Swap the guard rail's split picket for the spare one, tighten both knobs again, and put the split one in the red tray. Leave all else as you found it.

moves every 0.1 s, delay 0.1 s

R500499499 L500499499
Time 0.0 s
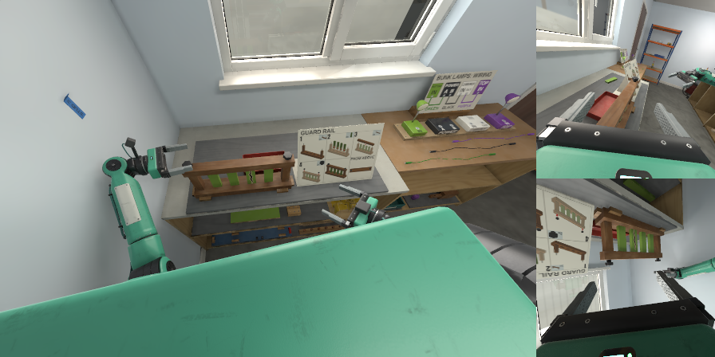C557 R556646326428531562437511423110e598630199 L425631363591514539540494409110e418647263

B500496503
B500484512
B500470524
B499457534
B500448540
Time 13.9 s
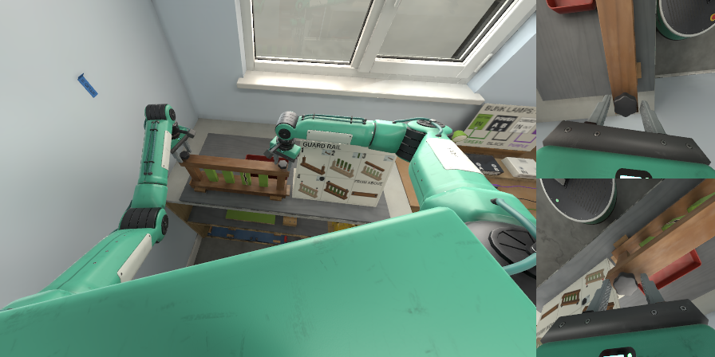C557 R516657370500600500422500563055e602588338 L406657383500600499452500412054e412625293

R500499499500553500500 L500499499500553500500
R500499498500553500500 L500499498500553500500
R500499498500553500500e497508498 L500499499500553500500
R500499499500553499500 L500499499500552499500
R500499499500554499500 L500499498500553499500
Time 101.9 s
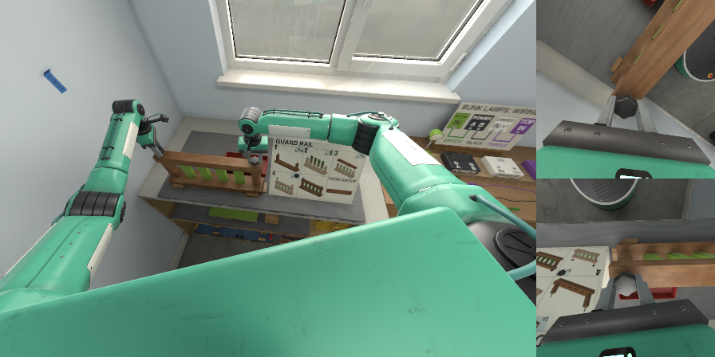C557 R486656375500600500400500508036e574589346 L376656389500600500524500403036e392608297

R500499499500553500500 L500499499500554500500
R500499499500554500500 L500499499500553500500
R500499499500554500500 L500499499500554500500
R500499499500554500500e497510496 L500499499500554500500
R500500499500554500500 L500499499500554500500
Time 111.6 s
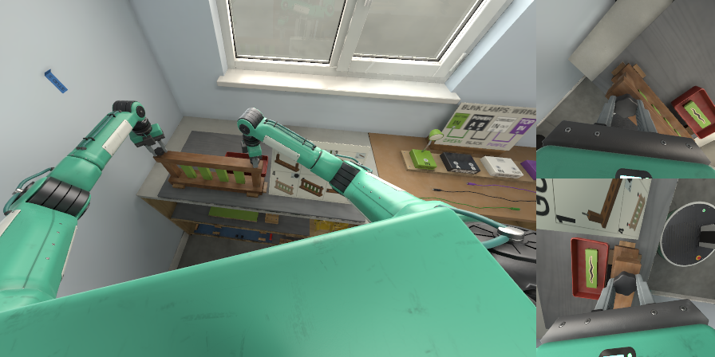C557 R485657375501600500523500403036e565621330 L376657389500600500586500551036e378594296

hold
hold
R501498499500488500500 L501498498500487500500
R500499499500466500500 L501498498500466500500
R501499499500452501500e508483513 L501499499500452501500
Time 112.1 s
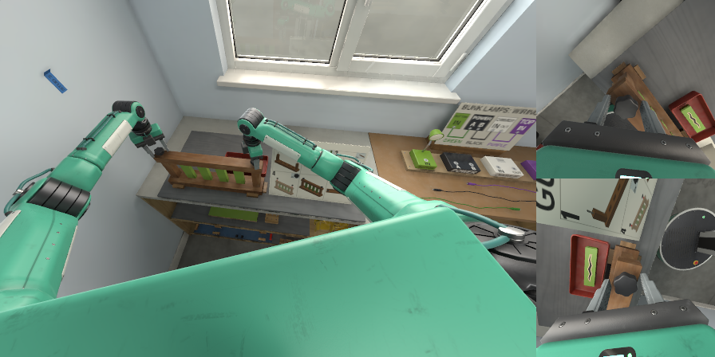C557 R486657375501600500536500407055e565620330 L375657389501600500578499563055e379594296

R501499499500447501500 L502499499500447501500
R501499499500447500500 L502498499500447500500
R501499499500446500500 L502498499500446500500
R501498499500447500500 L501499498500447500500e506501504
R501499499500447500500 L501499498500447500500
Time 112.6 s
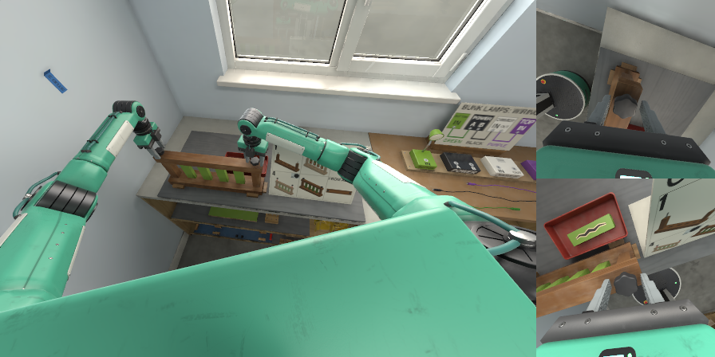C557 R485657374500600500598500480055e570612336 L376657389500600500490500599055e381598295

R501499500500447500500 L500498499500446500500
R501499499499447500500e502484510 L501499499500446501500
R501499499499447500500 L501499499500447501500
R501499499500446500500 L502499498500446500500
R501499499500446500500 L502498498500446500500
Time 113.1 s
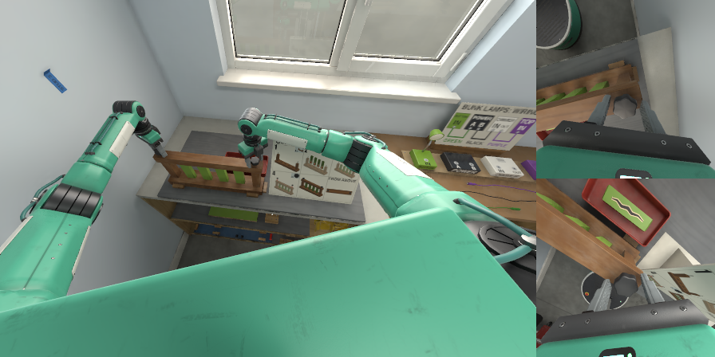C557 R486657375501600500570500571055e572604340 L376657389500600500411500545055e382600295

R501499499500447500500 L501498498500447500500
R500498499500446501500e500485507 L501499499500446500500e508501505
R501499499500446500500 L501499499500446500500
R501498500500446500500 L501498499500446500500
R501499499500447500500 L501499498500447500500
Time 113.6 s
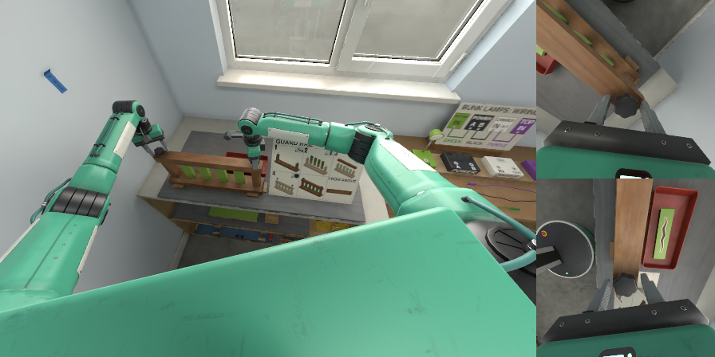C557 R486657375500600500486500599055e573596344 L376657389501600500410500456055e385603296

R501499499500447501500 L501498498500447501500
R501499499500448500500 L501499499500448501500
R501499499500447500500e497488505 L502499499500447500500
R500499499500446500500 L501499498500446500500
R501499499500447500500 L501498499500447500500e508501505
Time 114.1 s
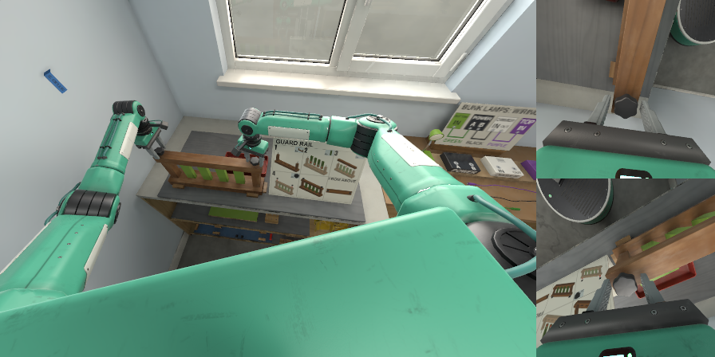C557 R486657375501600500405501532055e574591346 L376657389501600500499500400055e389607296

R501499498500447500500 L501498499500447500500
R501498499500447501500 L500498498500447501500
R500498499500448501500e498490503 L501499498500448501500
R501500499500459500500 L502499499500459501500
R500499499500480500500 L501499499500480500500
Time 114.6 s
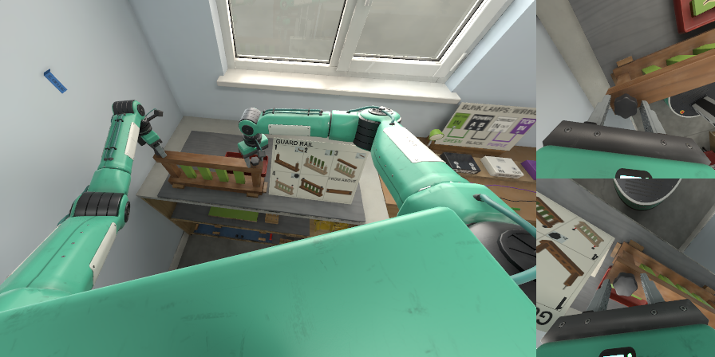C557 R486657375500600500421500439055e574586348 L376657389500600500582500443055e394610297

hold
hold
R501499499500501500460 L501498498500501501460
R501499499500500500460 L501498498500500501460
R501499499500500500460 L501498499501500500460
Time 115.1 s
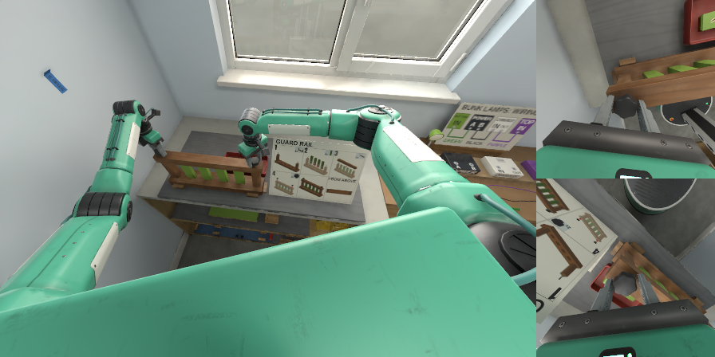C557 R486657375501600500427500432036e573585348 L376657389500600500587500451036e395610297

R501499499500500500490 L501499499501500500490
R501499499500504500490 L501499499500504500490
R501499499500523500490 L501499499500523500490
R501499499500542500500 L501499499500543500500
R500499498500552500500 L501499499500552500500
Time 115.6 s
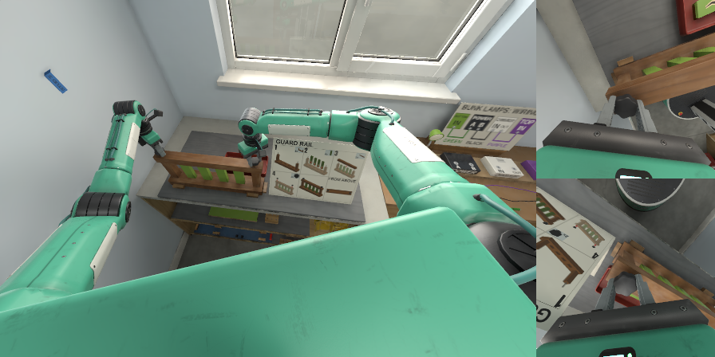C557 R486657375500600500413500450036e573586348 L376657389500600500574500433036e394610297

R500499498500553500500e498508498 L501499499500553500500e491490502
R500499498500554500500 L501499499500554499500
R500499498500554500500 L501499499500554499500
R499499498500553500500 L501499499500553500500
R499499498500553500500 L501499499500553500500
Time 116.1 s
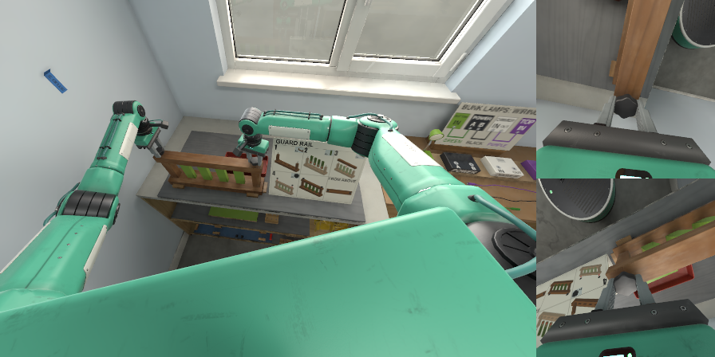C557 R486657375500600500411500547036e574591346 L376657389500600500483500401036e389607296

R499499498500553500500e496509497 L501499499500553500500
R499499499500553500500 L501499499500554500500
R499499499500553500500 L501499499499554500500
R499499499500553500500 L501499499499553500500
R499499499500554500500 L501500499500554500500
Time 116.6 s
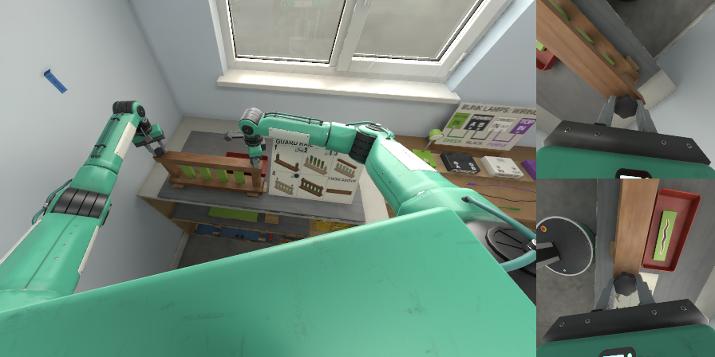C557 R486657375500600500491500600036e574596344 L376657389500600500408500461036e385604296

R498499499500554500500e494510496 L501500499500554500500
R498499500500554500500 L501500499499554500500
R498499500500554500500 L501500499499554500500
R499500500500553500500 L501500499500553500500e497490504
R499500500500554500500 L501500498500554500500
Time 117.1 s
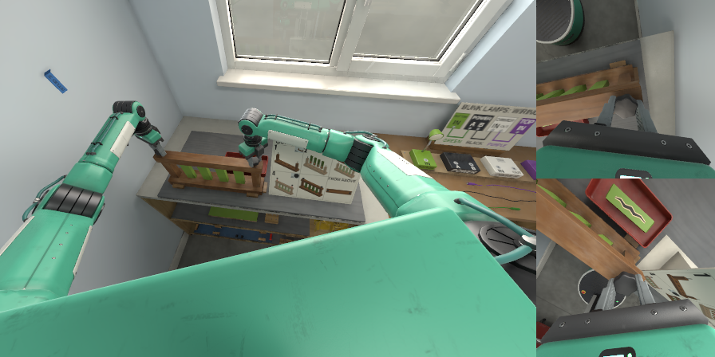C557 R486657375500600500579500561036e573603341 L376657389500600500418500557036e383601296

R499500500500554500500 L501500498500554500500
R499500500500553500500 L501500499500553500500
R499500500500554500500e491513493 L501500499500554500500
R499500500500553500500 L500500499500553500500
R500500500500553500500 L500500499500553500500
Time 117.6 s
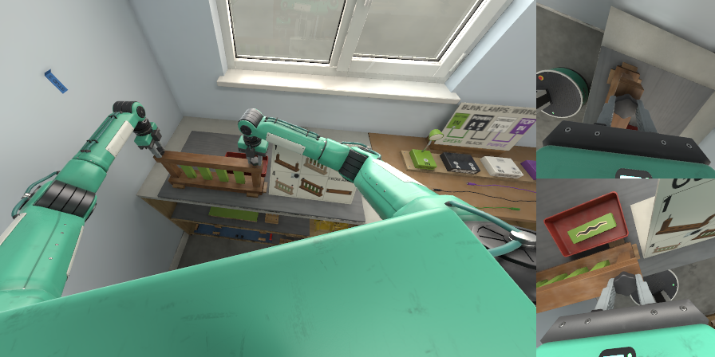C557 R485657375500600500594500465036e570611336 L376657389500600500505500600036e380597296

R500500500500553500500 L500500498500553500500
R500500499500554500500e490514490 L500500498500554500500
R500500499500550500500 L500500498500550500500
R500500499500531500500 L500500498500531500500
hold
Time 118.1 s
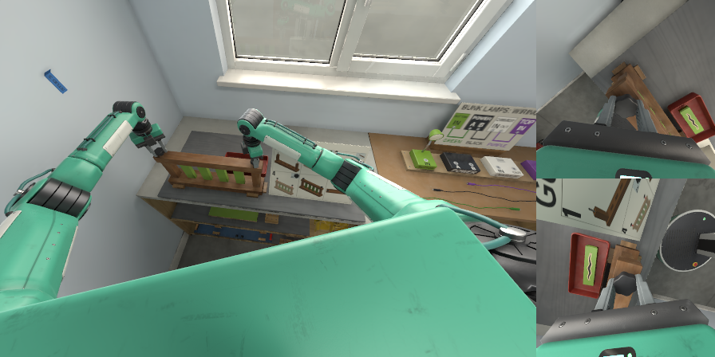C557 R485657375501600500526500404036e566619331 L376657389500600500584500555036e378595295

hold
R501500499500500500500
R501500499500500500519 L500500499500500500519
hold
hold
hold
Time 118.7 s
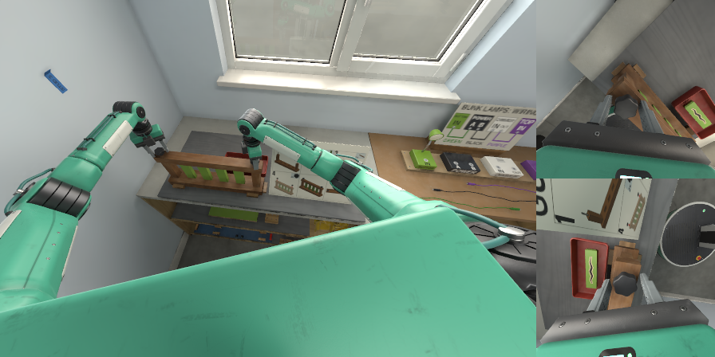C557 R485657375501600500523500403055e565620330 L375657389500600500586500551055e379595296

R501498499500496501500 L501498498500496500500
R501498499500478501500 L501498498500477500500
R501499499500458500500 L502498498500457500500
R501499499500448500500e507482513 L502499499500449500500
R501499499500447500500 L501499500500448501500
